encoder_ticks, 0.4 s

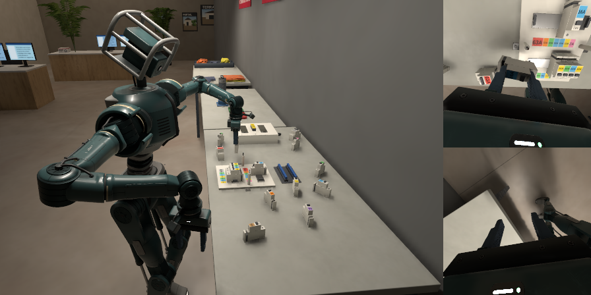R joints 109 91 -121 120 -96 81 -61, 330 -413 146, -1 -1 -100, -100 0 1, 58. L joints 94 82 -103 122 -95 82 45, 355 357 158, 1 0 -100, 8 -100 0, 43. Torso joints 486. Base. Camera 534 -1012 752, -17 89 -42, 98 18 0
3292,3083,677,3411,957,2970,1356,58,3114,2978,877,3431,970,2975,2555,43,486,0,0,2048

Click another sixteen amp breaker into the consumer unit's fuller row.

3291,3083,676,3410,956,2969,1355,58,3111,2874,872,3471,970,2968,2170,32,486,0,0,2048
